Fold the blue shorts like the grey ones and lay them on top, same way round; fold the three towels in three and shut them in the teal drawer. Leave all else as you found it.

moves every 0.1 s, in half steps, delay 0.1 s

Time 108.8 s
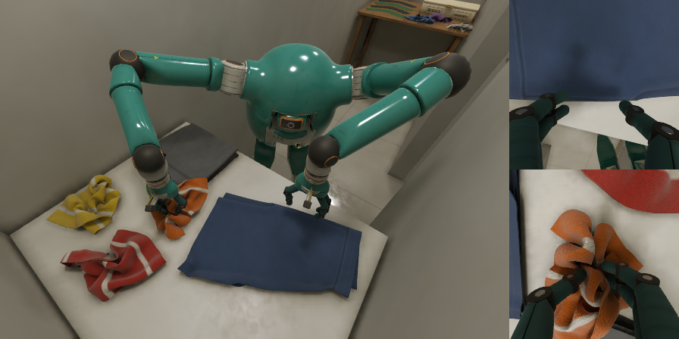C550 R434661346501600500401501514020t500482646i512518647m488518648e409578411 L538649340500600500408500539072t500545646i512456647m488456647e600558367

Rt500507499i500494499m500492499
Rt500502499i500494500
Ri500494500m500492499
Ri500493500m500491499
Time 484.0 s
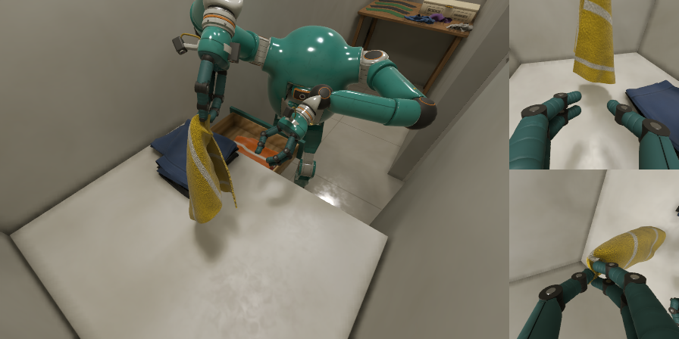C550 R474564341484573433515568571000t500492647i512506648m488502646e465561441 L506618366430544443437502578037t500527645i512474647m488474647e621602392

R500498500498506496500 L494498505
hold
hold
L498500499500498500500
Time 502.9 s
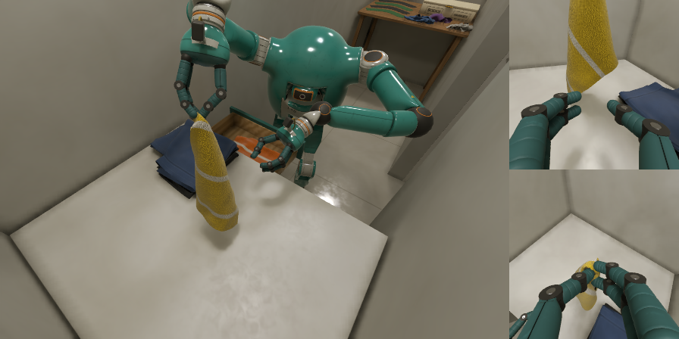C550 R471564343488575435401489506000t500492647i512507648m488502646e465560442 L504624365421536450446500584037t500527645i512474647m488474647e625609392

R503500499496514488500
R500500500496514488500
R501500498496514488500
R499500497496514488500
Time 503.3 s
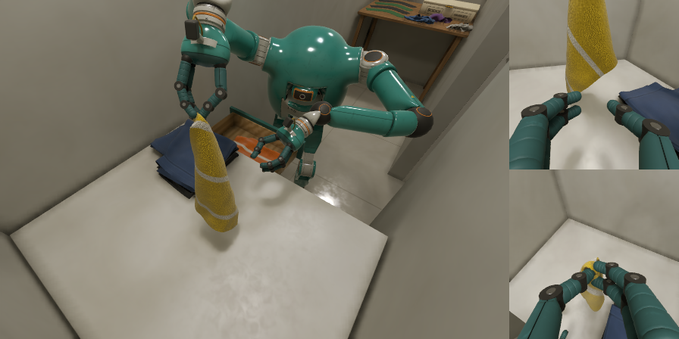C550 R471564342487575435401498517000t500492647i512507648m488502646e464560442 L504624365421536450446500584037t500527645i512474647m488474647e625609392

R501500498496514488500
R501500498496514488500
R500500500496516488500
R500500500497516486500
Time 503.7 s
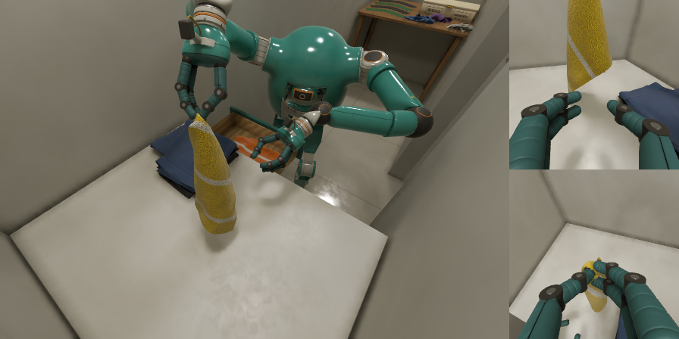C550 R471564342487574434404508528000t500492646i512507648m488502646e464560442 L504624365421536450446500584037t500527645i512474647m488474647e625609392

R501500498497514486500
R501500498496514488500
R501500498496514488500
R501500498496514488500
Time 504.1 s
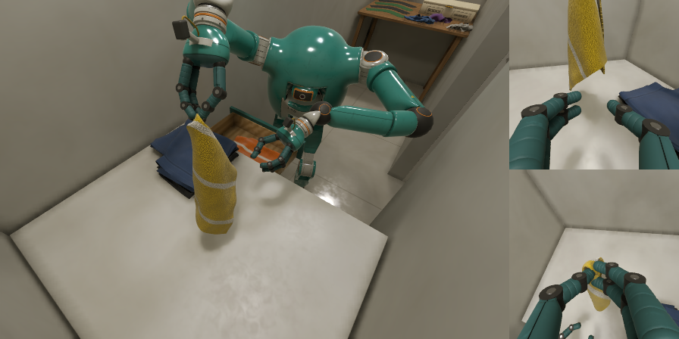C550 R471564342487574434409518538000t500492646i512507648m488502646e465560441 L504624365421536450446500584037t500527645i512474647m488474647e625609392

R501500498496514488500
R501500498496514488500
R501500498496514488500
R501500498498514489500
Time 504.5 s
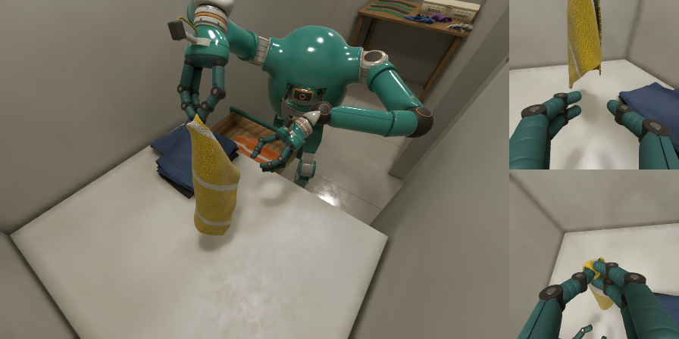C550 R472564341487573434416527547000t500493646i512507648m488502646e465560441 L504624365421536450446500584037t500527645i512474647m488474647e625609392

R500500500497512491500
R502498501497512491500
R500500500498512489500
R501500498497512491500
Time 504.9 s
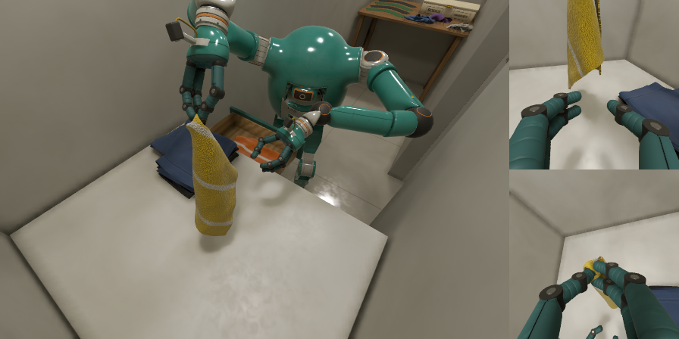C550 R472564341486573434424535555000t500493646i512507648m488502646e465560441 L504624365421536450446500584037t500527645i512474647m488474647e625609392

R501500498497510491500
R500500500497510491500
R500500500498510492500
hold
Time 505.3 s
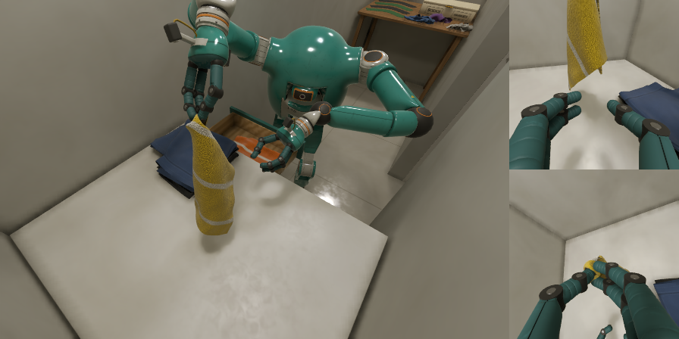C550 R472564341486573433431541560000t500493646i512507648m488502646e465560441 L504624365421536450446500584037t500527645i512474647m488474647e625609392

R501498498498502499500
hold
hold
hold
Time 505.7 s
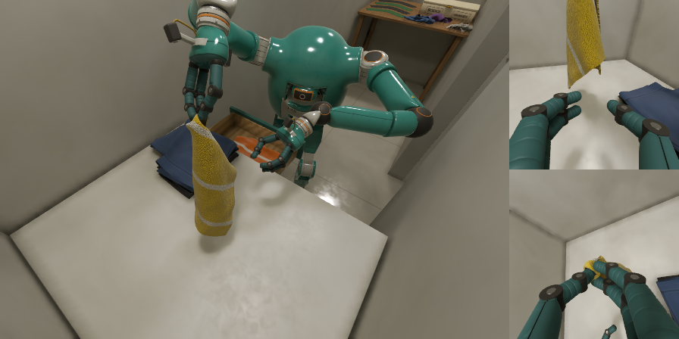C550 R472564341485573433433542561000t500493646i512507648m488502646e465560441 L504624365421536450446500584037t500527645i512474647m488474647e625609392

hold
hold
hold
hold
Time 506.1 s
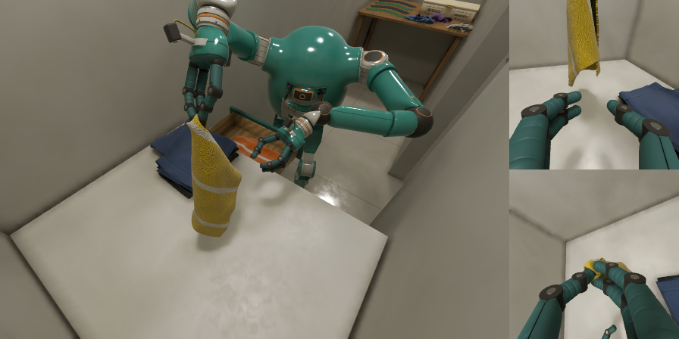C550 R472564341485573433433542561000t500493646i512507648m488502646e465560441 L504624365421536450446500584037t500527645i512474647m488474647e625609392

hold
hold
hold
hold
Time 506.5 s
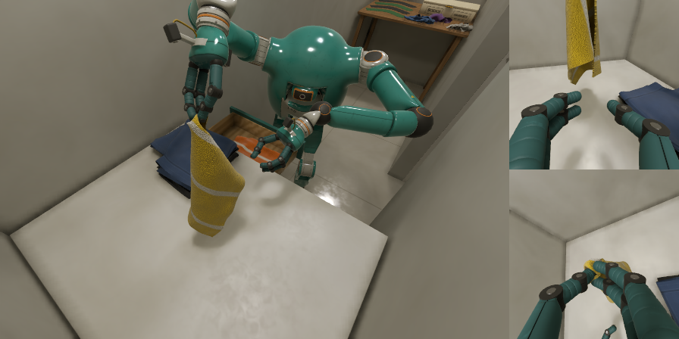C550 R472564341485573433433542561000t500493646i512507648m488502646e465560441 L504624365421536450446500584037t500527645i512474647m488474647e625609392

hold
hold
hold
hold
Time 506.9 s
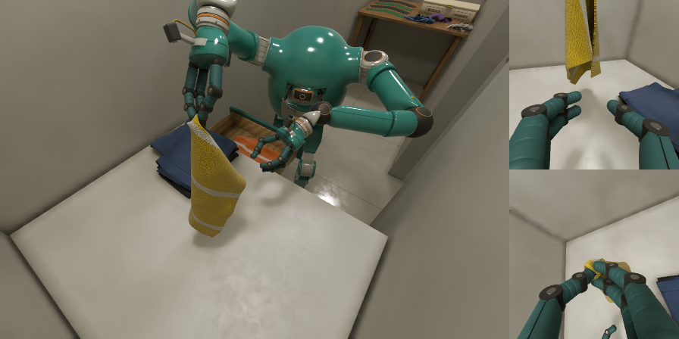C550 R472564341485573433433542561000t500493646i512507648m488502646e465560441 L504624365421536450446500584037t500527645i512474647m488474647e625609392

hold
hold
hold
hold
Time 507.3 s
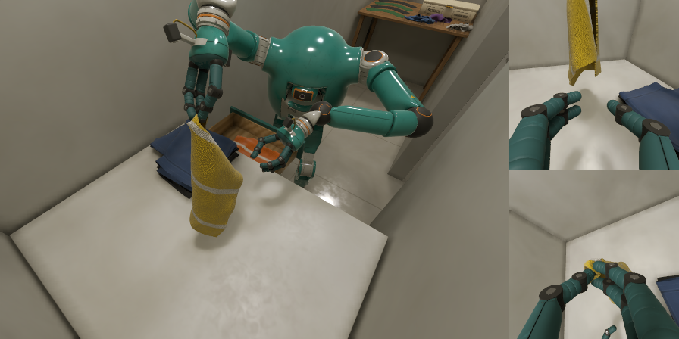C550 R472564341485573433433542561000t500493646i512507648m488502646e465560441 L504624365421536450446500584037t500527645i512474647m488474647e625609392

hold
hold
hold
L491502499500498500500i500501500m500501500
L482504498500496500500t500495499i500504499m500504499
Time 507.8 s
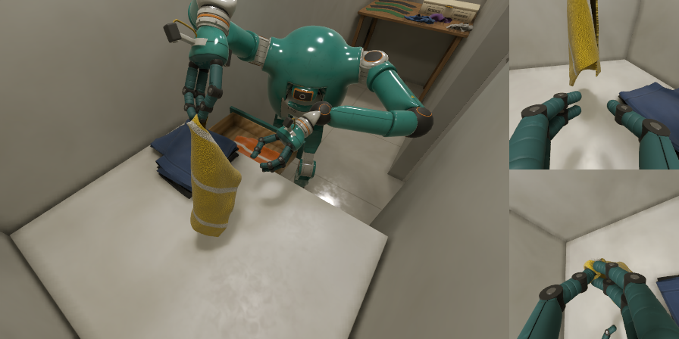C550 R472564341485573433433542561000t500493646i512507648m488502646e465560441 L504625365421536450446500584037t500527645i512474647m488474647e624609392

L475504497500496500500t500498500i500502500m500502500
L475504497499496502500t500494499i500505499m500505499
L476504496499496502500t500500501i500500501m500500501
L476506493500496500500i500499500m500499500
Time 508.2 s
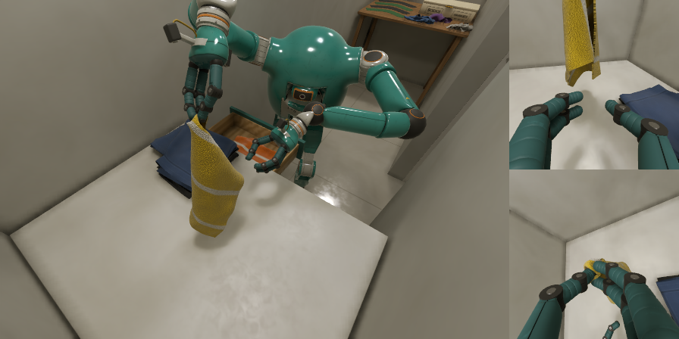C550 R472564341485573433433542561000t500493646i512507648m488502646e465560441 L498626365423535447444500583029t500523645i512477646m488477646e618611392

L474506492500496500500
L474506492499494502500t500501500i500499500m500499500
L474506492499494502500
L474506489500496500500
